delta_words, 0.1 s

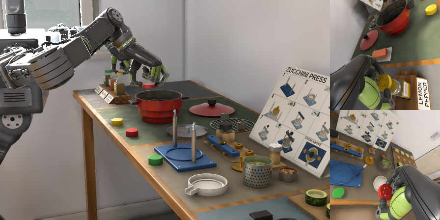R -50 340 1474, 1 100 0, 100 -1 -6, 20, tips 16 22 106, 17 71 107, 7 44 64, -10 41 57, -22 41 52. L -211 486 2389, 1 100 0, -79 1 61, 20, tips 17 -22 107, 17 -71 107, 6 -44 68, -10 -42 60, -21 -40 54. Base. Camera 611, 0 27 96, 100 1 0

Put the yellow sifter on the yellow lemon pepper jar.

R up 3 near 1 tipaway 0 close 15t500503499i501496499m500500501r500500500l500500500 L right 0 tipaway 0 close 15t500497499i500503499m500500500r500500500l501500500 B500500500
